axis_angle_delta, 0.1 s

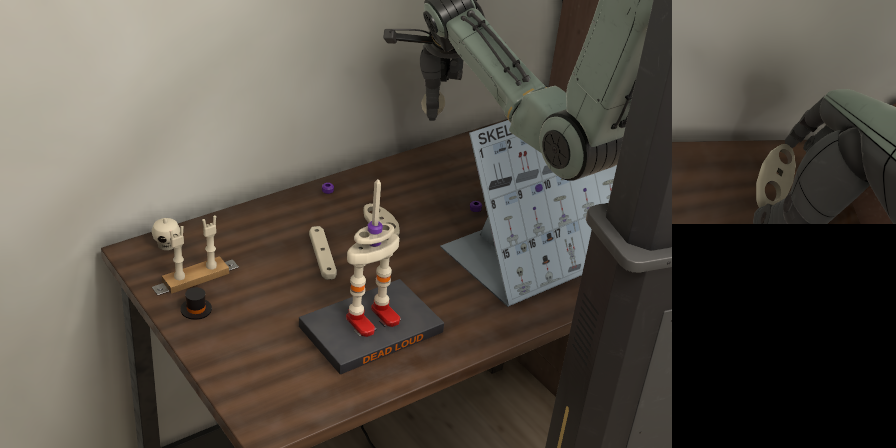R 590 68 198, -2 -2 -100, 92 -40 -1, 54, tips 20 8 149, 19 108 150, 8 54 76, -13 51 67. Base. Camera -1049 776 1216, 76 -25 -60, -28 -96 3

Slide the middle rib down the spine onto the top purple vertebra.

position: -1.7 1.8 2.1; rotation: 0.00 0.00 1.00 9.0; gripper: 3.9; thumb: 0.0 0.8 0.0; index: 0.0 -0.8 0.1; middle: 0.0 0.0 0.0; ring: 0.0 -0.1 0.1
base: 0.0 0.0 0.0
